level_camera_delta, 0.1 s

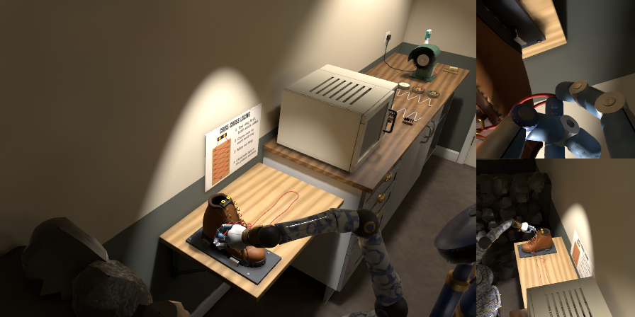R -20 1087 1132, -66 56 50, -73 -64 -26, 14, tips 0 27 100, 8 4 146, -8 3 147. Base. Camera 2038, 3 54 84, 100 -5 0

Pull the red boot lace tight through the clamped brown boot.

R503509504500500500496t500500499i497499499m503499499 B500500500
